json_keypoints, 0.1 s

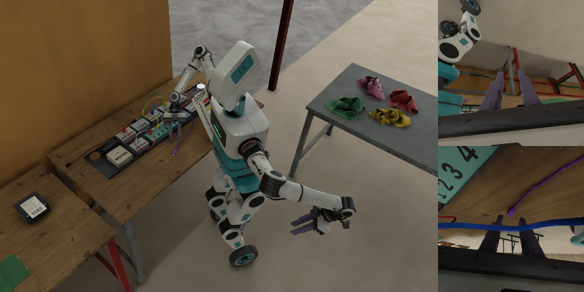R 301 -268 55, 22 67 -70, -95 31 0, 35. L -2 555 226, 50 -30 -81, 52 85 0, 31. Base. Camera 623 1131 1496, -28 -64 -72, -93 35 5
{"right": {"points": [274.7, -349.0, 139.3, 327.1, -276.6, 54.7, 275.0, -259.4, 54.9]}, "left": {"points": [-61.9, 591.1, 322.9, 11.5, 576.7, 225.7, -14.9, 533.2, 225.5]}, "base": [0.0, 0.0, 0.000]}

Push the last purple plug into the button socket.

{"right": {"points": [276.1, -344.1, 134.7, 328.5, -272.0, 49.8, 276.3, -255.0, 49.7]}, "left": {"points": [-61.8, 591.3, 322.9, 11.6, 576.9, 225.7, -14.8, 533.4, 225.5]}, "base": [0.1, 0.0, 0.000]}
